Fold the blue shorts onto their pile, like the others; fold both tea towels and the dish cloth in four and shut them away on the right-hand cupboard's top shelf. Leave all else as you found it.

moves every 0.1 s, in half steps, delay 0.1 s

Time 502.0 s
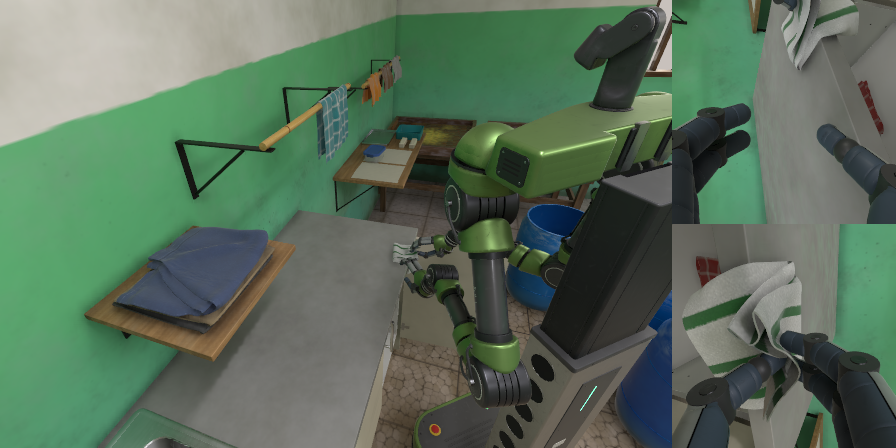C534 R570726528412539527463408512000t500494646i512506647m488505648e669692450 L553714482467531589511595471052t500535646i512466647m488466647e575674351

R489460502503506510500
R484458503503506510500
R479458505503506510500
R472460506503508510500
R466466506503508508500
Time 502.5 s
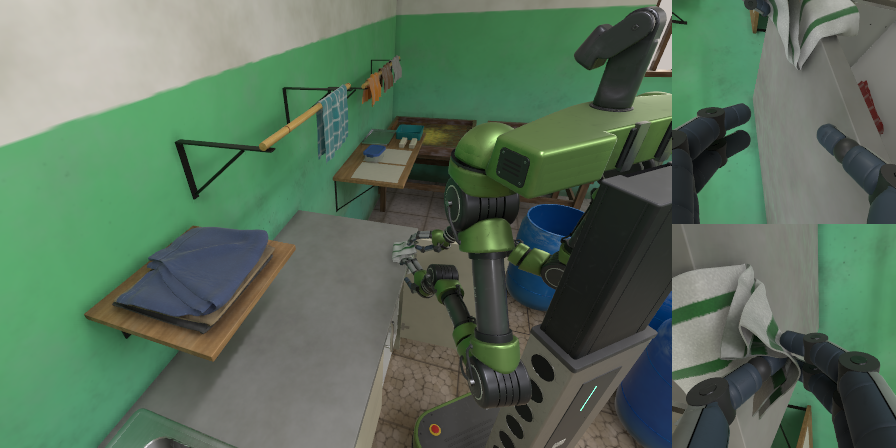C534 R566717529411532532470405511000t500494646i512506647m488505648e669692450 L553714482467531589511595471052t500535646i512466647m488466647e575674351

R460470508503506508500
R455474511503506508500
R453478512503506508500
R450482513502506505500
R450488513502506505500
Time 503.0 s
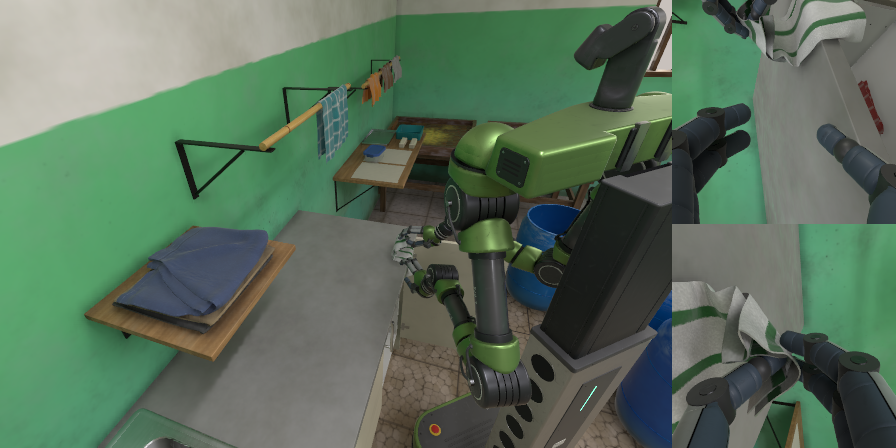C534 R557711532411526537476403510000t500494646i512506647m488505648e665691453 L553714482467531589511595471052t500535646i512466647m488466647e575674351

R450494513
R450500513
R450506513500502500500
R453510512
R457514512499500497500
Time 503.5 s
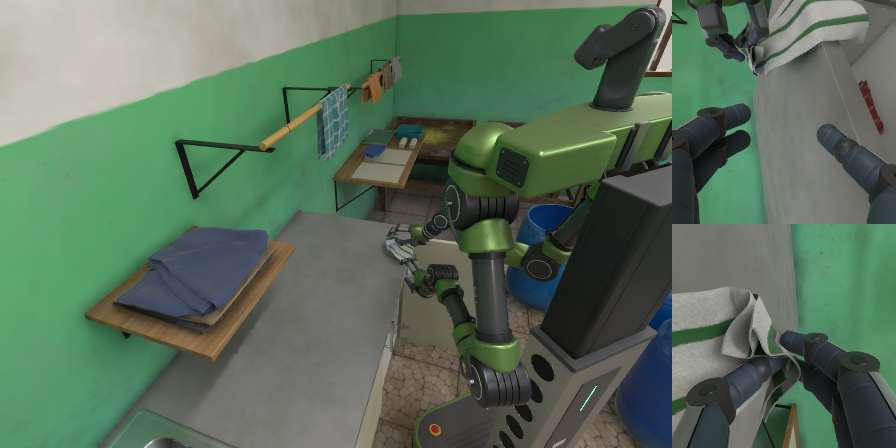C534 R546711534411525539478403510000t500494646i512506647m488505648e657689459 L553714482467531589511595471052t500535646i512466647m488466647e575674351

R462516511499500497500
R464518510
R467516509499500497500
R469514508
R474512507
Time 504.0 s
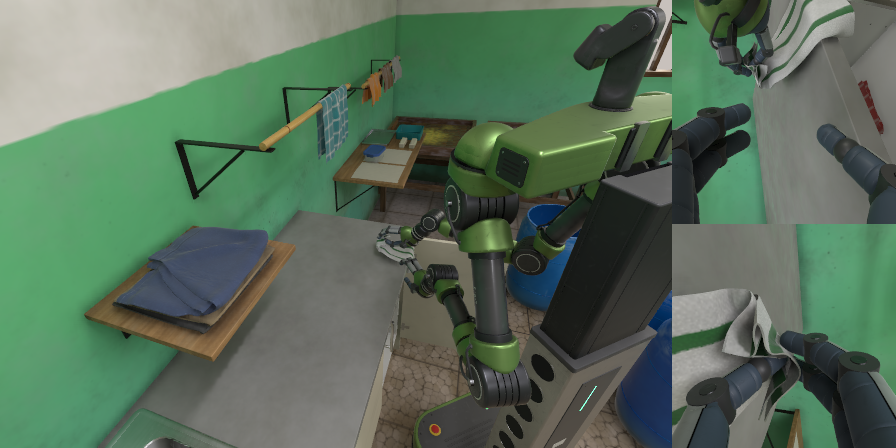C534 R536715537412526540476404511000t500494646i512506647m488505648e650686463 L553714482467531589511595471052t500535646i512466647m488466647e575674351

R483508504
hold
hold
hold
hold
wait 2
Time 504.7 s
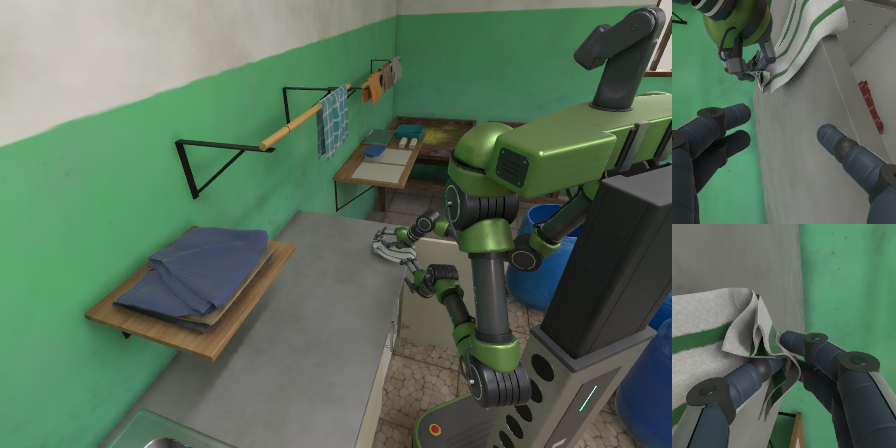C534 R533717538412527539476404511000t500494646i512506647m488505648e646685466 L553714482467531589511595471052t500535646i512466647m488466647e575674351

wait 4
R502498501500510500500
R499498502500520500500
R497498503500526500500
R494496504500528500500
R495496502500522500500
